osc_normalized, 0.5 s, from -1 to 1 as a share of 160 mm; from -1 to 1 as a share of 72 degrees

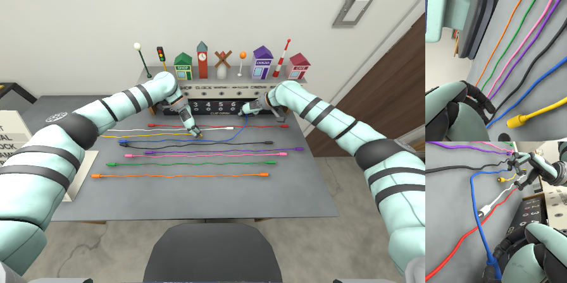R 621 -146 31, 40 1 -92, -2 100 0, 3, tips 17 26 90, 17 46 92, 5 38 53. L 531 64 34, 16 -40 -90, 93 37 0, 20, tips 14 -16 91, 14 -61 92, 5 -37 62. Base. Head 0 46. Camera 170 0 501, 55 0 -83, 0 -100 0

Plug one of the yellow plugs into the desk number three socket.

[0.069, 0.020, 0.012, 0.000, -0.059, -0.002, 1.00, 0.002, 0.007, -0.002, 0.001, -0.005, -0.010, 0.000, 0.000, 0.000, -0.005, -0.006, -0.097, 0.007, -0.006, -0.007, 0.75, 0.004, -0.018, 0.000, 0.009, 0.042, 0.000, 0.000, 0.000, 0.000, 0.000, 0.000, 0.000, 0.000, 0.000]
